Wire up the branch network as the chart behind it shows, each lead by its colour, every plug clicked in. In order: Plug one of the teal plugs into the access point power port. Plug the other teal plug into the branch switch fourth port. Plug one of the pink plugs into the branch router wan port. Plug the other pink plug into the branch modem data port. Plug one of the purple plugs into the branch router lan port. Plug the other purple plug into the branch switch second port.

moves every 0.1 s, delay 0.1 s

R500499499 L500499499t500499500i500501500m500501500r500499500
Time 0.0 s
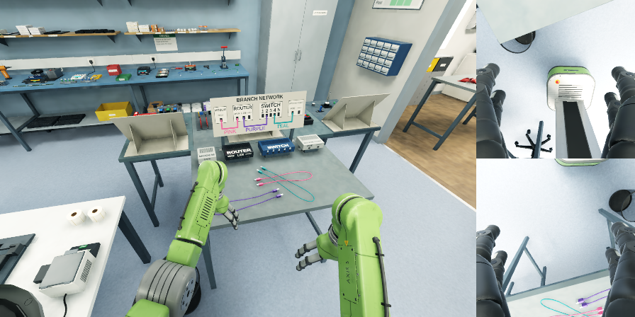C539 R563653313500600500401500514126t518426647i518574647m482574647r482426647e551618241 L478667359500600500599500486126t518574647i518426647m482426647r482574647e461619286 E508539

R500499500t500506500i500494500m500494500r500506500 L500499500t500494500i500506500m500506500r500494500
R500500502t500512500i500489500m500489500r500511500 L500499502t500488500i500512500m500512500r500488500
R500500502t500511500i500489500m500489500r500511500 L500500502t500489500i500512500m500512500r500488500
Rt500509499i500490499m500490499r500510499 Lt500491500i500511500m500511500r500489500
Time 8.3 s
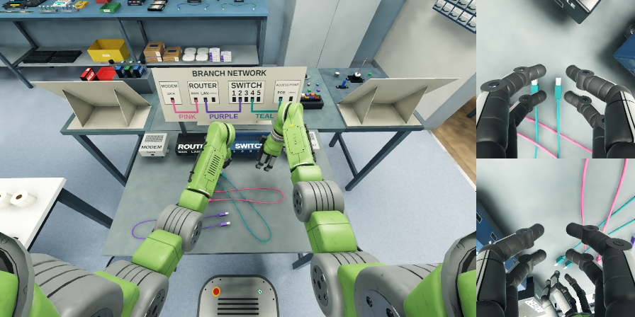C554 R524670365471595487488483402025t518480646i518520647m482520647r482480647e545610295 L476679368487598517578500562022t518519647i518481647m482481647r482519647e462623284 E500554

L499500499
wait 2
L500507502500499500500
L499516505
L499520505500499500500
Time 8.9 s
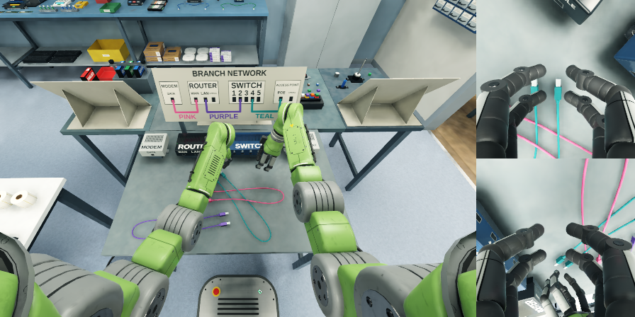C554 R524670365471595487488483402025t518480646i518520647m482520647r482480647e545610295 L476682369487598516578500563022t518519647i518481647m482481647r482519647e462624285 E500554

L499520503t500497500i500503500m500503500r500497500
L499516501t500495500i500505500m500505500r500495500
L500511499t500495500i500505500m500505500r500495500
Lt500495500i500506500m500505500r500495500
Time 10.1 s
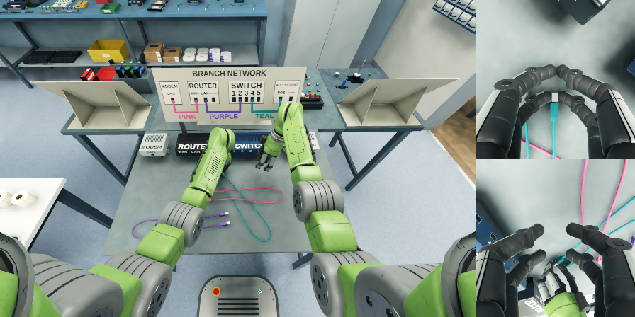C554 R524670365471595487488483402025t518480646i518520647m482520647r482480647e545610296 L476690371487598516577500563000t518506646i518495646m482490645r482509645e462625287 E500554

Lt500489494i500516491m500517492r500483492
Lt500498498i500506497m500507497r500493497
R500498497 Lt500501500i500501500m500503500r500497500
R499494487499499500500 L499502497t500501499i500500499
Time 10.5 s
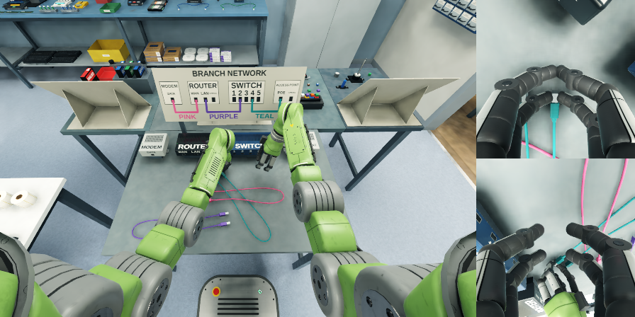C554 R524669365471595487488483402025t518480646i518520647m482520647r482480647e545610295 L476690371487598516577500563000t518507646i518495645m482490645r482509645e462625287 E500554

R499491477 L499500496501500500500
R498492476 L503493493508496499500t500499499i500501499r500497499
R498495480 L509485490515491498500t500494498i500508497m500510496r500490496
R498496488 L514481487522487496500t500484492i500522487m500525486r500475486
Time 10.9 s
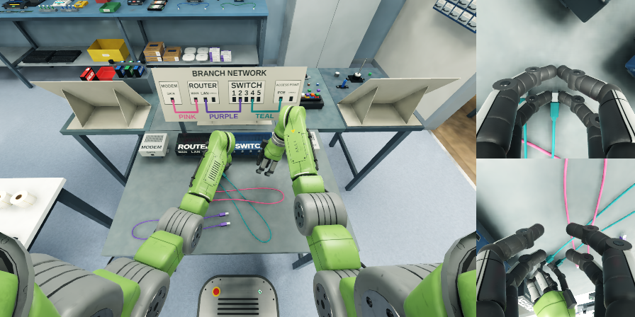C554 R523667355471595487488483402025t518480646i518520647m482520647r482480647e546612286 L478686369488596526573491568000t518507645i518494645m482490646r482510646e462628279 E500554

L518483485527484494500t500482490i500526484m500529483r500471483
L521485484530483491500t500489494i500516491m500519490r500480490
L522487484532483488500t500497498i500506497m500510496r500490496
R500500500 L522490484532485486500t500502500i500498500m500502499r500497499
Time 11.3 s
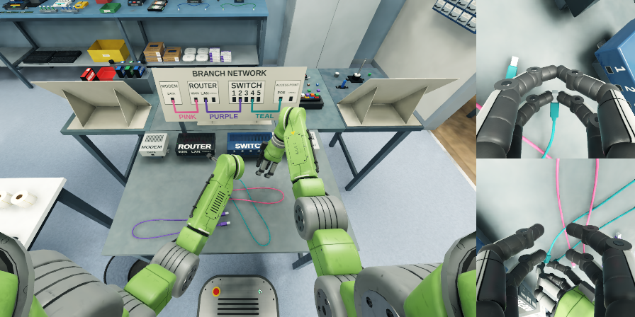C554 R523666355471595486489482402025t518480646i518520647m482520647r482480647e545612287 L486679364488578561551452571000t518507645i518496644m482490646r482509646e458638258 E500554

L522494484531487485500t500502500m500503499r500497499
L523496484530489484500i500499500
L524497483530491483500t500496498i500506497m500511496r500490496
L524497483530493482500t500485492i500521488m500525487r500476487
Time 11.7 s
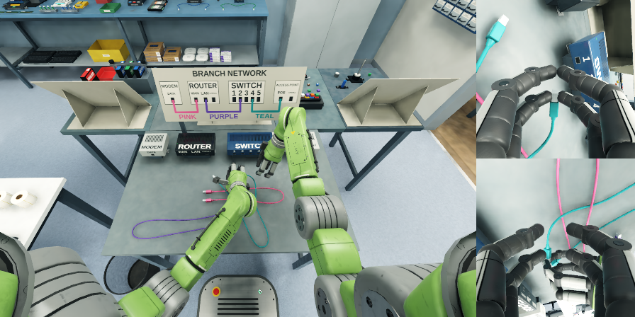C554 R523666355471595486489482402025t518480646i518520647m482520647r482480647e545612287 L496677358489547588524416548000t518508645i518494644m482489646r482509646e453643245 E500554

L524498484529495482500t500476485i500533477m500537475r500464475
L519498488522498486500t500482490i500525484m500530482r500470481
L512498493513500491500t500490494i500515491m500521489r500479489
L505498496506500496500t500497498i500506497m500512495r500488495
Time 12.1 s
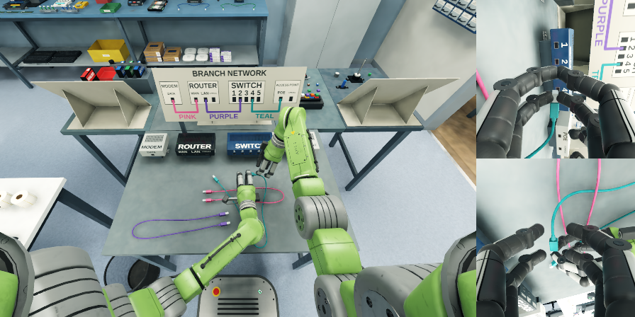C554 R523666355471595486489482402025t518480646i518520647m482520647r482480647e545612287 L504675354491518598503402519000t518507644i518496643m482491646r482509645e452645244 E500554

Lt500503501i500496502m500502499r500498499
L499499499t500503501r500497499
hold
Lt500496498i500506497m500510496r500490496
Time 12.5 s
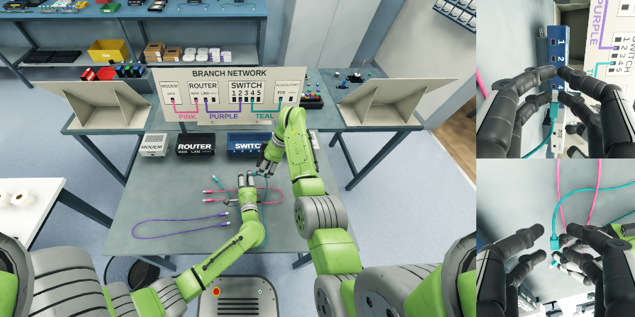C554 R523666355471595486489482402025t518480646i518520647m482520647r482480647e545612287 L504675354491518598503402518001t518510645i518493645m482489646r482510646e452645244 E500554

Lt500484493i500521488m500525487r500475487
Lt500475486i500533477m500537476r500464476
Lt500480488i500528481m500533479r500467479
Lt500488493i500519489m500525487r500476487
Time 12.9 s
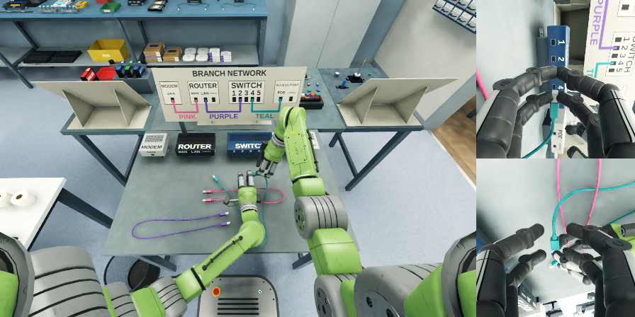C554 R523666355471595486489482402025t518480646i518520647m482520647r482480647e545612287 L504675354491518598503402518000t518506643i518496643m482491645r482508645e452645244 E500554

Lt500495497i500510495m500516493r500485493
Lt500502500i500500501m500506498r500494498
Lt500504501i500496502m500503499r500498499
hold
Lt500498499i500502498m500508496r500492496
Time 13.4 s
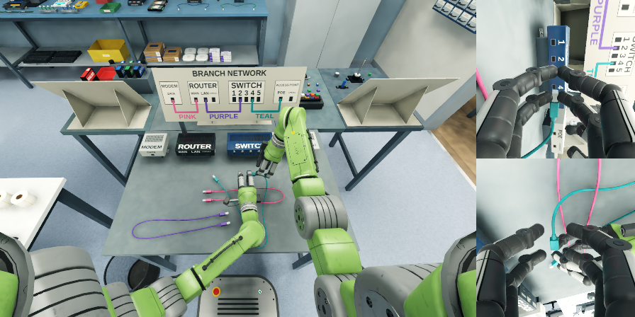C554 R523666355471595486489482402025t518480646i518520647m482520647r482480647e545612287 L504675354491518598503402518000t518509644i518494645m482489646r482510646e452645244 E500554

Lt500486493i500519488m500523487r500476487
Lt500477486i500532477m500535476r500464476
Lt500478486i500530478m500536475r500463475
Lt500485492i500522487m500528484r500471483
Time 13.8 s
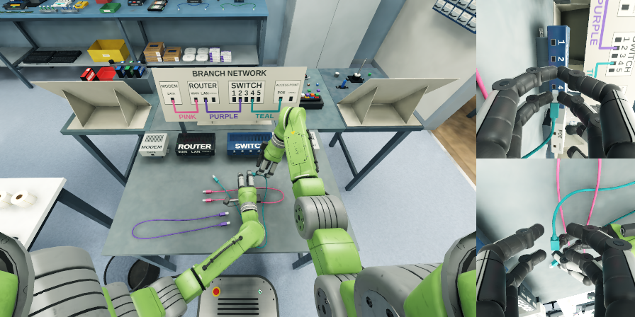C554 R523666355471595486489482402025t518480646i518520647m482520647r482480647e545612287 L504675354491518598503402518000t518506643i518496642m482491645r482508645e452645244 E500554

Lt500492496i500513494m500520491r500480490
R498504498500500501500 Lt500499499i500503499m500511496r500489496
R496510498500500502500 Lt500505502i500495503m500503500r500498500
R494516498501500503500 Li500495502m500503499r500497499
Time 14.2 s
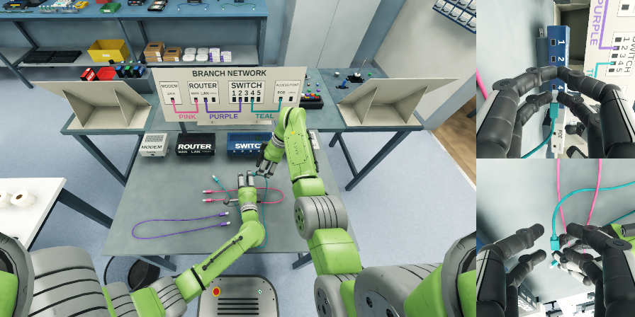C554 R522668355470594486489482402025t518480646i518520647m482520647r482480647e545613287 L504675354491518598503402518000t518508643i518496643m482490646r482509646e452645244 E500554

R493519498501500503500t500501500i500498500m500498500r500502500 Lt500503501
R494516497t500505500i500495500m500495500r500505500 Lt500492497i500510495m500515493r500485493
R496510498i500495500m500495500r500505500 Lt500481490i500526484m500529483r500472483
R498505498t500505500i500495500m500495500r500505500 Lt500475485i500533476m500537474r500463474
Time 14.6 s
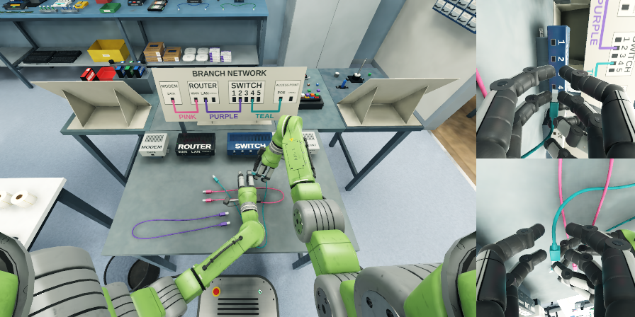C554 R520675355467593486490482402020t518482646i518518647m482518647r482482647e545617286 L504675354491518598503402518000t518508643i518495643m482490646r482509646e452645244 E500554

Rt500505500i500494500m500494500r500506500 Lt500482490i500525484m500532481r500469481
Rt500505500i500495500m500495500r500505500 Lt500489494i500516491m500523488r500478488
Rt500505500i500494500m500499500r500501500 Lt500497498i500506497m500514494r500487494
R499500499t500505500i500494500 Lt500504501i500497502m500504499r500496499
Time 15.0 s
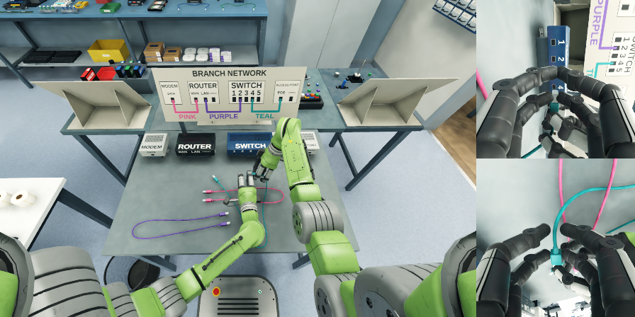C554 R520676355467593487489482402006t518489646i518511647m482514648r482486648e545617286 L504675354491518598503402518000t518507643i518496643m482490645r482509645e452645244 E500554

Rt500505500i500494500 Lt500504501i500495502m500503499r500497499
Rt500505500i500495499r500501499 Lt500503501r500497499
Rt500504498i500493496m500491496r500510496 Lt500493497i500509495m500515493r500486493
R500500499t500514492i500479488m500476489r500524489 Lt500481491i500525485m500529483r500472483
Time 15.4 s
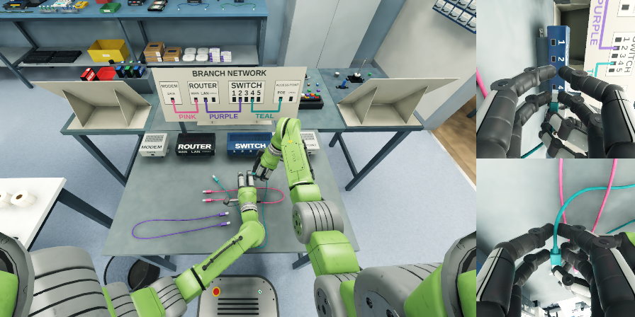C554 R519676355467593487489482402000t518494647i518507647m482514647r482486647e545617286 L504675354491518598503402518000t518509644i518494644m482490646r482509646e452645244 E500554

Rt500523486i500467478m500464479r500536479 Lt500475486i500533477m500537475r500463475
Rt500526483i500462472m500459473r500541473 Lt500482490i500525484m500531481r500469481
Ri500463473 Lt500490494i500516491m500523488r500478488
Rr500540474 Lt500497498i500507497m500514494r500487494
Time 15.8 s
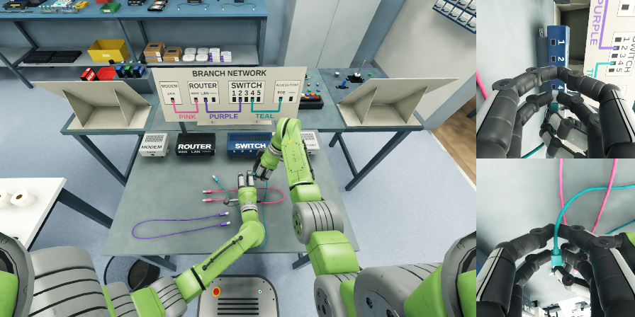C554 R519676355467593487490482402000t518495645i518505645m482512646r482489646e545617286 L504675354491518598503402518000t518506643i518496642m482491645r482508645e452645244 E500554

Lt500504501i500497502m500504499r500496499
Lt500504501i500495502m500503499r500498499
Lt500503501i500496502r500497499
Lt500495498i500506497m500512495r500488495
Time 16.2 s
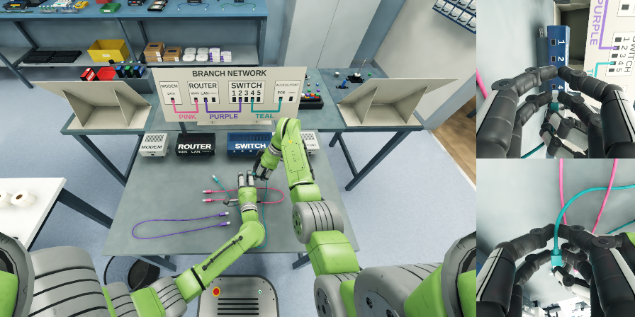C554 R520676355467593487489482402000t518495645i518505645m482512646r482489646e545617286 L504675354491518598503402518002t518510644i518492644m482489646r482510646e452645244 E500554

Lt500490496i500514494m500517492r500483492
Lt500495499i500507497m500511495r500490495
Lt500507502i500492502m500499499r500501499
Lt500513503i500484504m500493501r500508501
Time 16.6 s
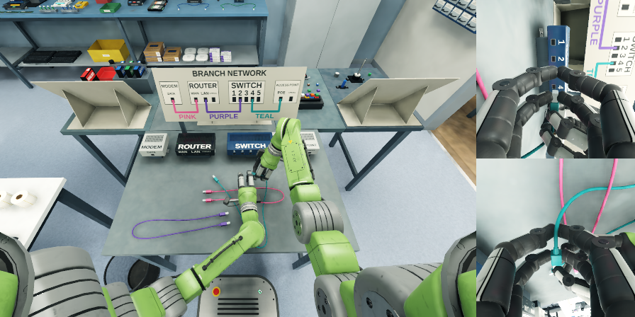C554 R519676355467593487489482402000t518495645i518505645m482512646r482489646e545617286 L504675354491518598503402518000t518509644i518494644m482490646r482510645e452645244 E500554

Lt500513502i500484503m500492501r500509501
Lt500507501i500490502m500492501r500508501
Lm500496500r500504500
Lt500499500i500499500m500499500r500501500
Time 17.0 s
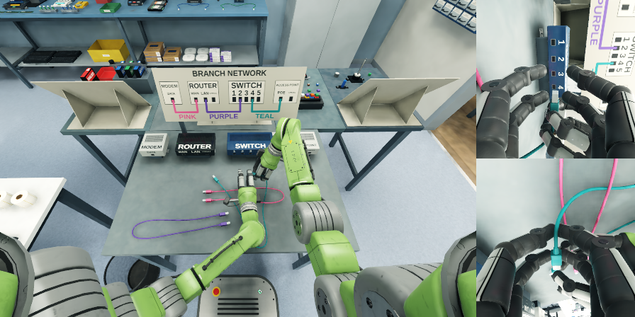C554 R520676355467593487489482402000t518495645i518505645m482512646r482489646e545617286 L504675354491518598503402518024t518521646i518480647m482482647r482518646e452645244 E500554

L499499498t500501500i500502499m500502499r500498499
L498498492t500497499i500507498m500507498r500493498
R500499499500501500500 L495497486499500501500t500501500i500501500m500501500r500499500
R505499500500505498500 L488497483494500504500t500497499i500505499m500505499r500496499
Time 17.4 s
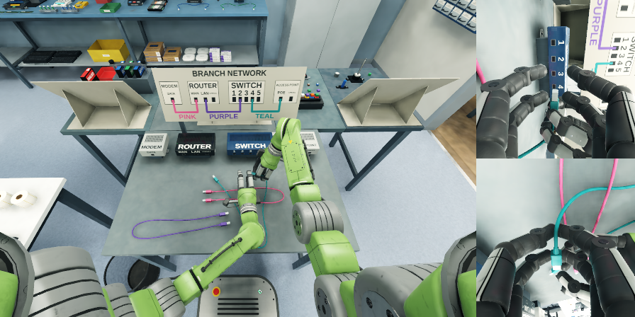C554 R520676355467593487489482402000t518495645i518505645m482512646r482489646e545617286 L503674351491518598503402519020t518519646i518484646m482485645r482515645e450645242 E500554

R512499502500511496500 L481497486486502509500t500500501i500497501m500496501r500504501
R522499504500519494500 L475498498477504515500m500496501r500504501
R529500506500525492500 L471499511470506519500
R534499508500529492500 L469498517467510520500
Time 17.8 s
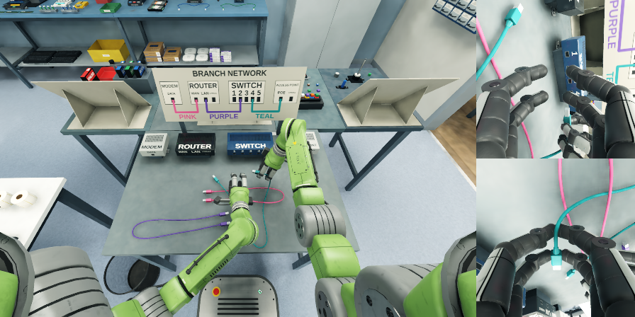C554 R529676357472596495462484409000t518495645i518505645m482512646r482489646e547619284 L493675350489547588524416548022t518519647i518481647m482482646r482518646e447643239 E500554

R537500509501533492500 L470498519466513519500
R538500509502534493500 L470500520465515518500
R539500508503535493500 L468501521464517517500
R539499509504535494500 L468503521463520514500
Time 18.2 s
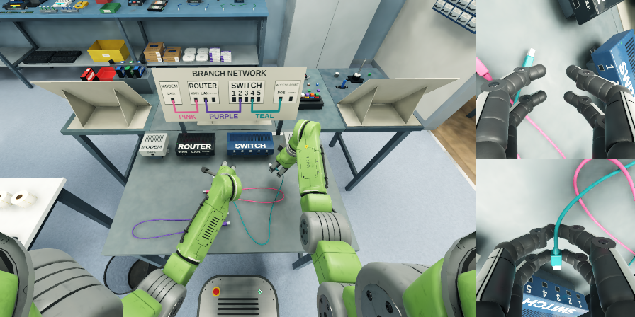C554 R546677362484598509421492440000t518495645i518505645m482512646r482489646e550622280 L479676358488582555555459573022t518519647i518481647m482481647r482519646e455637254 E500554

R538499509505535496500 L469506521463521511500
R537501509506534497500 L475506517470518507500
R534504511507532498500 L484504509481511504500
R525507512506524499500 L492501503491506502500
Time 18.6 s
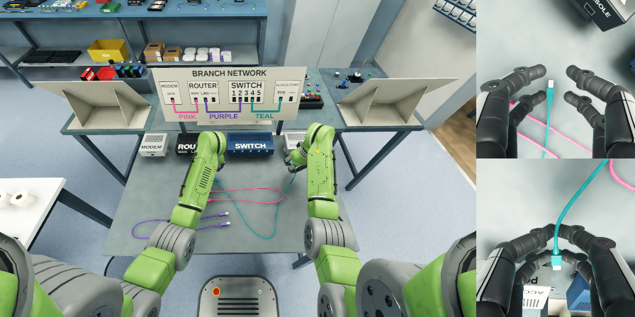C554 R563678366496597522401499486000t518495645i518505645m482512646r482489646e553626276 L468680364487597519576497565022t518519647i518481647m482481647r482519646e458627277 E500554

R514511512503513499500
R505511509501505499500
R501508506
R499505503501500500500
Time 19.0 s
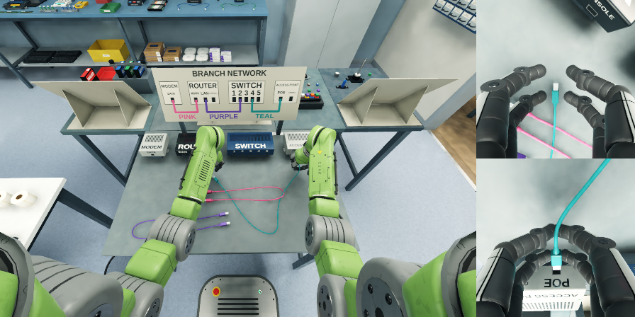C554 R567682372500597525400500499000t518495645i518505645m482512646r482489646e554626280 L468679364487598516577499563022t518519647i518481647m482481647r482519646e458626279 E500554

hold
hold
hold
hold
